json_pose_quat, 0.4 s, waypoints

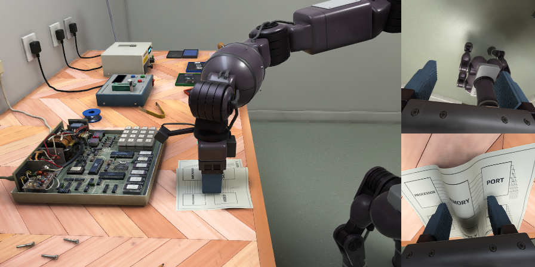R 824 -9 814, 0 -1 -100, -26 -96 0, 59. L 510 242 1068, 0 0 -100, 0 -100 0, 94. Camera 1008 540 1229, -25 -85 -47, -96 29 -1
{"right": {"position": [0.824, -0.009, 0.814], "rotation": [0.003, 0.991, -0.133, 0.002], "gripper": 0.059}, "left": {"position": [0.510, 0.242, 1.068], "rotation": [0.000, 1.000, 0.000, 0.001], "gripper": 0.094}}

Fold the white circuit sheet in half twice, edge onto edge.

{"right": {"position": [0.824, -0.008, 0.819], "rotation": [0.002, 0.991, -0.133, 0.001], "gripper": 0.049}, "left": {"rotation": [0.000, 1.000, 0.000, 0.000]}}
